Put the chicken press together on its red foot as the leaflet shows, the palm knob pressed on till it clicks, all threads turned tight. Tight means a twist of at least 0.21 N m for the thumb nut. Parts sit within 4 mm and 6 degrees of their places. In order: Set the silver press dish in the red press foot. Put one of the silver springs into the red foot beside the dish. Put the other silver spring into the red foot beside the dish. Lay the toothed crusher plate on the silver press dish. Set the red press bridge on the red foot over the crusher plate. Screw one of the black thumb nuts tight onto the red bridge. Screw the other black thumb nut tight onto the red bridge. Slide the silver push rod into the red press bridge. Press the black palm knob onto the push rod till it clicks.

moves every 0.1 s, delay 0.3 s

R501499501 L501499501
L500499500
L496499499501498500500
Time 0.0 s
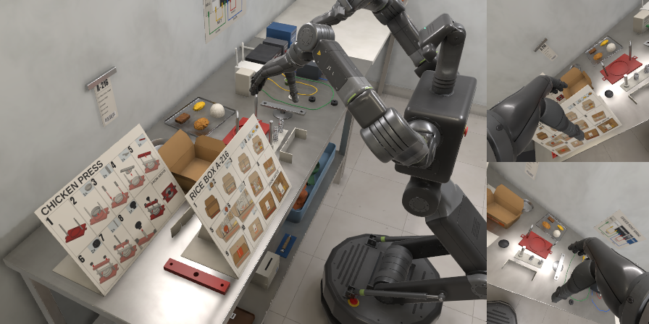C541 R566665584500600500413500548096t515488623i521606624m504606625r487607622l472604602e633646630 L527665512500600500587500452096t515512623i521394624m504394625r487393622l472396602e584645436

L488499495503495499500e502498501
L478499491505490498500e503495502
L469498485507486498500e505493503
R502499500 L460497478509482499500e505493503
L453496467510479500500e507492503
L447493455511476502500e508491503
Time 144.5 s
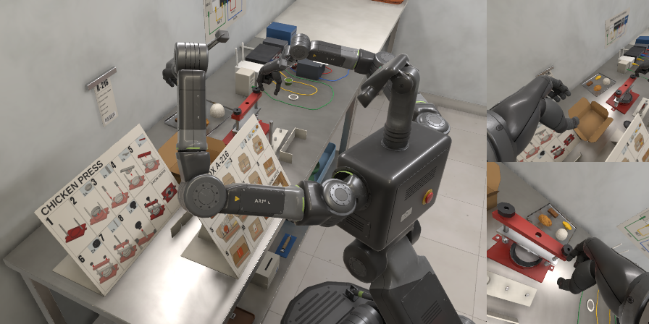C541 R528719607499600499411500546025t515517624i514572624m506543574r490541565l479539559e626684585 L469652503518591537565517426051t515486624i521421626m504421625r488420622l472419609e480673416

R485499506i500505500
R489499511i499508501
R495499516i499507500
R500499517i499506500
R503499513i498505500
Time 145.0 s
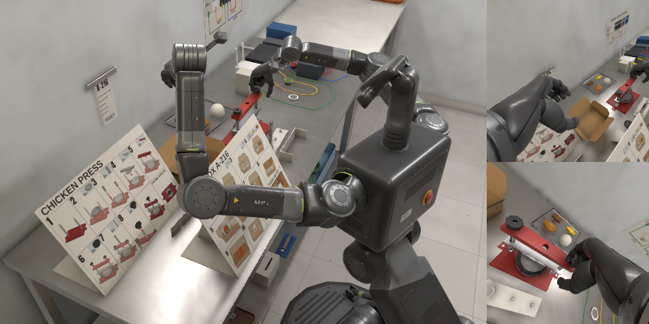C541 R519719604500600499410500545025t515517624i516572625m506543574r490541565l479539559e619684583 L468652502518591537565517426051t515486624i521421626m504421625r488420622l472419609e480673416

hold
Ri499499500
R502499500i500497500
hold
Ri500496500
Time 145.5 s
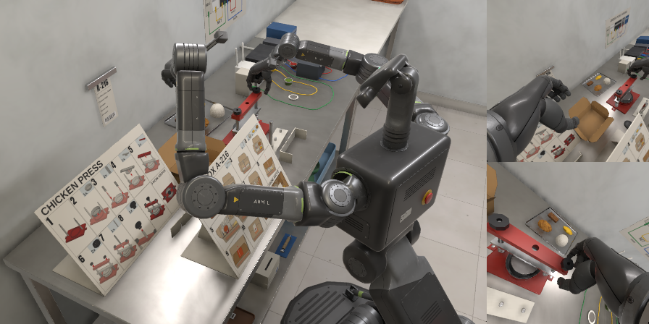C541 R519719610499600499411500545030t515517624i514581625m506543574r490541565l479539559e616684582 L469652503518591536565517426051t515486624i521421626m504421625r488420622l472419609e480672416

R505499502i500495500
R510499506
R515499507i500495500
R519500505i500493500
R520500498i501491500e517498505
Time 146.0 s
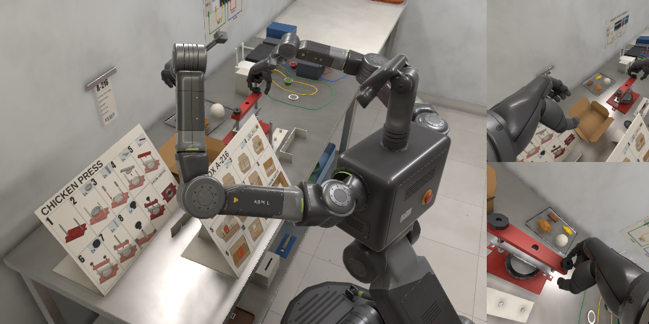C541 R519719610499600499411500545029t515517624i514580626m506543574r490541565l479539559e617684582 L468652502518591537565517426051t515486624i521421626m504421625r488420622l472419609e480673416

R518500491i502490499e518497504
R513499485i502489499
R506498480i503490499
R498498479
R490499481
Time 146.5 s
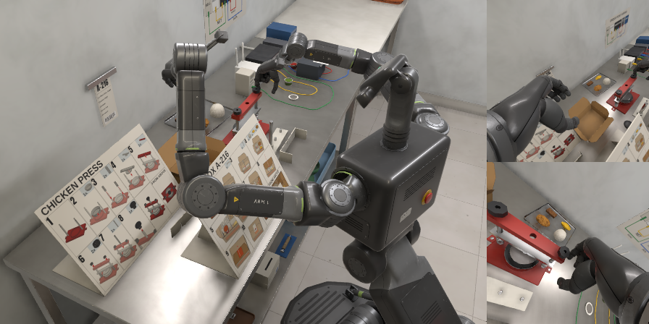C541 R527719611499600499411500546029t515517624i513578625m506543574r490541565l479539559e624684584 L469652503518591536565517426051t515486624i521421626m504421625r488420622l472419609e480673416

R486500488i500503500
R484499495i499506501
R485499502i499506501
R487499508i499506501
R492500514i499507500
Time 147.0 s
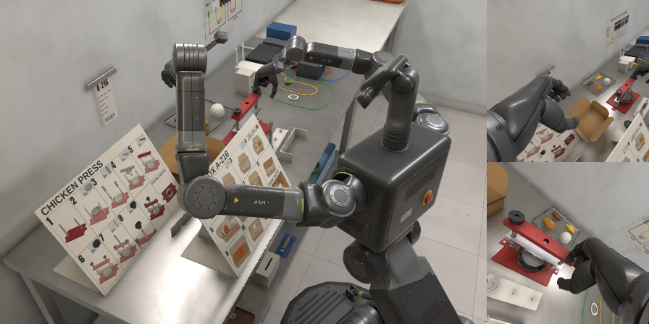C541 R523719603500600499411500545025t515517624i516571625m506543574r490541565l479539559e624683584 L468652502518591537565517426051t515486624i521421626m504421625r488420622l472419609e480673416

R497500518
R504499519i498507500
R511499518
R517499513
R520499506i499497500
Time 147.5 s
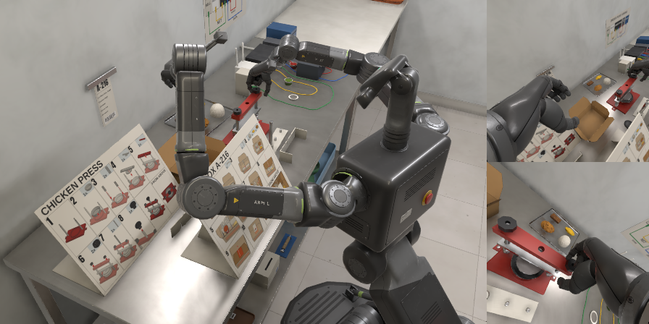C541 R518719607500600499410500544028t515517624i516578625m506543574r490541565l479539559e617683582 L468652502518591537565517426051t515486624i521421626m504421625r488420622l472419609e480673416

R519498497i500496500
R517498491i500493500
R512499486i501491500
R506499481i502489500
R498499478i503488500
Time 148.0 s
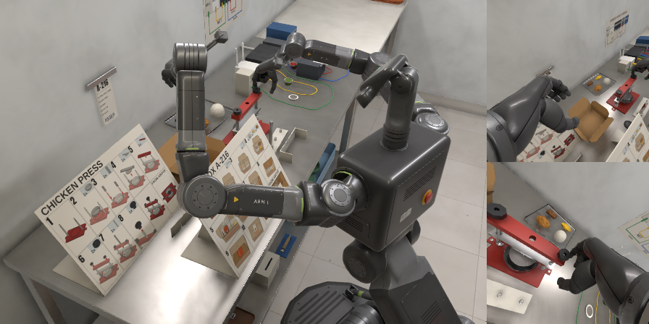C541 R525719611499600499411500545032t515517624i513584625m506543574r490541565l479539559e622684584 L468652503518591537565517426051t515486624i521421626m504421625r488420622l472419609e480673416

R490499478
R484499485
R482500493i501502500
R484500502i500504500
R487500509i499506500
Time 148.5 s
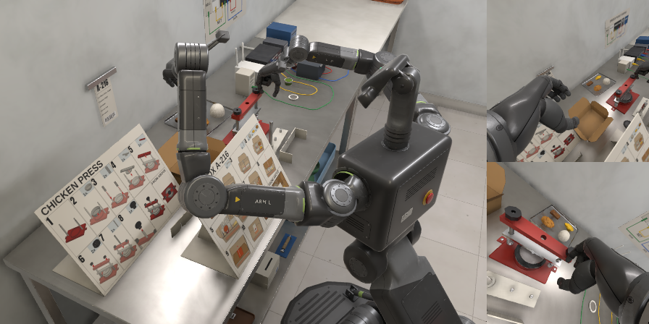C541 R526719604499600499411500545025t515517624i515571625m506543574r490541565l479539559e626684585 L469652502518591537565517426051t515486624i521421626m504421625r488420622l472419609e480673416

R492498513
R498498517i499506500
R499499518i498506501
R496499516i498504500
R494500509i498501500
